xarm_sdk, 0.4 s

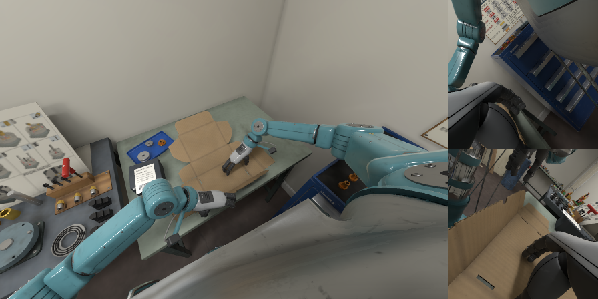R 415 -242 16, 0 2 -100, -5 100 2, 89, tips 15 -5 124, 21 99 125, 4 99 125. L 260 -80 96, -2 -13 -99, 12 98 -14, 79, tips 15 0 124, 21 -94 125, 4 -94 125. Base. Head -26 52. Camera 115 -32 615, 56 -27 -79, -43 -90 0
right.set_servo_cartesian([415.2, -242.1, 16.1, 179.0, 0.3, -177.0])
right.set_gripper_position(792)
right.move_thumb(14.9, -5.5, 124.3)
right.move_index(21.0, 98.8, 125.4)
right.move_middle(4.3, 99.0, 125.0)
left.set_servo_cartesian([260.1, -80.2, 96.4, -172.2, 0.0, 172.8])
left.set_gripper_position(702)
left.move_thumb(15.0, 0.3, 124.2)
left.move_index(21.4, -93.6, 125.4)
left.move_middle(4.2, -94.4, 125.3)
base.move(0.0, 0.0, 0.0)
head.move(-25.7, 52.0)

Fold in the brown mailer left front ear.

right.set_servo_cartesian([413.8, -243.3, 7.1, 180.2, -0.1, -177.0])
right.set_gripper_position(796)
right.move_thumb(13.9, -5.6, 124.9)
right.move_index(20.9, 98.9, 125.4)
right.move_middle(3.5, 99.7, 126.1)
left.set_servo_cartesian([258.6, -78.1, 77.2, -172.2, 0.1, 171.3])
left.set_gripper_position(704)
left.move_thumb(15.1, 0.5, 124.2)
left.move_index(21.3, -93.9, 125.3)
left.move_middle(4.2, -93.9, 125.3)
